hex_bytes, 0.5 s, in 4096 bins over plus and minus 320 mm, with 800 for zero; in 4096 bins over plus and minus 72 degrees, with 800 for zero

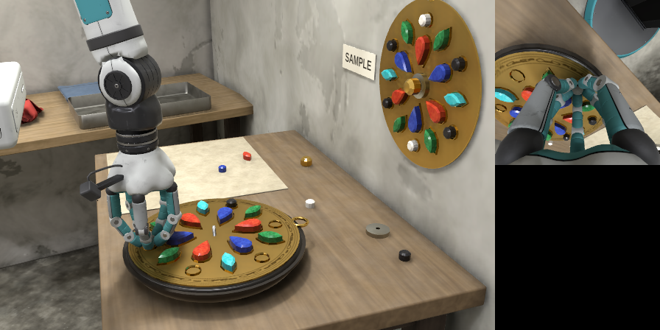R -169 408 712, 0 100 0, -5 0 100, 15, tips 0 -15 147, 14 -5 147, 9 13 147, -9 12 147, -15 -4 147. Base. Camera 470, -1 38 93, 100 3 0

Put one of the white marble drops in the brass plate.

8017FD81C800800800E478007D880F8317F181682783481B7E182C81B7CC7ED817800800800
